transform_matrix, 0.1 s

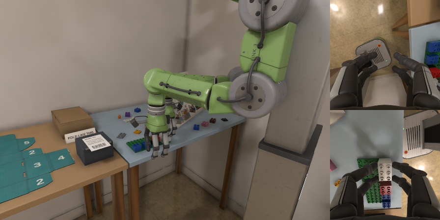R 379 5 47, 0 0 -100, -97 24 0, 30, tips 19 -23 145, 18 23 146, -18 23 146, -18 -22 146. L 254 197 87, 0 0 -100, 91 -41 0, 36, tips 19 26 147, 18 -26 146, -18 -26 146, -18 26 147. Base. Camera -177 641 467, 62 -71 -34, -74 -67 3
right matrix: -0.242 -0.970 -0.004 0.379 -0.970 0.242 -0.002 0.005 0.003 0.004 -1.000 0.047; gripper: 0.030; thumb: 0.019 -0.023 0.145; index: 0.018 0.023 0.146; middle: -0.018 0.023 0.146; ring: -0.018 -0.022 0.146
left matrix: 0.411 0.911 0.002 0.254 0.911 -0.411 -0.001 0.197 0.000 0.002 -1.000 0.087; gripper: 0.036; thumb: 0.019 0.026 0.147; index: 0.018 -0.026 0.146; middle: -0.018 -0.026 0.146; ring: -0.018 0.026 0.147
base: 0.000 0.000 0.000

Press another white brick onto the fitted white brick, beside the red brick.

right matrix: -0.242 -0.970 -0.003 0.379 -0.970 0.242 -0.001 0.005 0.002 0.003 -1.000 0.047; ring: -0.018 -0.023 0.146
left matrix: 0.411 0.911 0.002 0.253 0.911 -0.411 0.001 0.197 0.002 0.002 -1.000 0.087; middle: -0.018 -0.026 0.147
